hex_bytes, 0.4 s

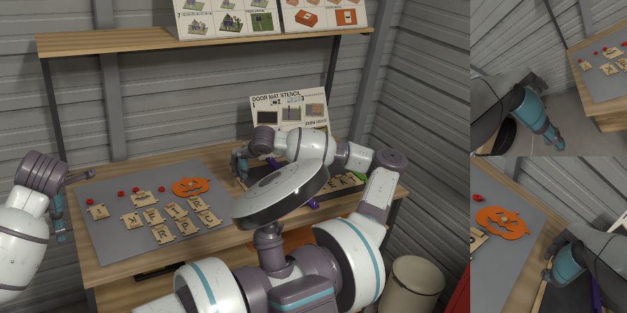R 73 939 1369, 2 100 0, -45 1 89, 22, tips 22 37 153, 30 79 154, 6 80 154. L -430 718 795, -1 100 -1, 66 0 -75, 119, tips 21 14 152, 30 -130 154, 6 -130 154. Base. Camera 1021, 3 53 85, 100 -6 0

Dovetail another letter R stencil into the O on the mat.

CC883C7ED7F57FB7CBD08800800800800800800800800800800800800800800800000800800800800800800800800800800800800
